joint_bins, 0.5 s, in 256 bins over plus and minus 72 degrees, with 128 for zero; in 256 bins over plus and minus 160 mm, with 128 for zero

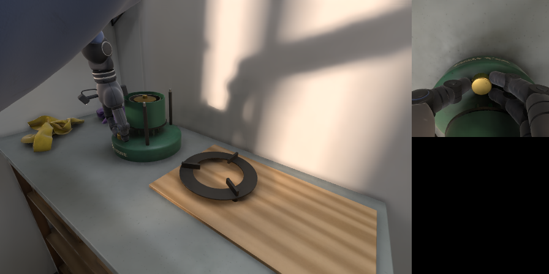R joints 123 -5 -109 101 -67 21 125, 635 240 920, 13 -5 -99, 34 94 0, 28, tips 0 -26 176, 15 23 176, -15 25 178. Torso joints 531. Camera 266 -331 1239, 75 48 -45, 56 -82 6

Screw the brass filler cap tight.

128 128 128 128 128 128 128 77 128 123 129 128 135 129 128 130 128 128
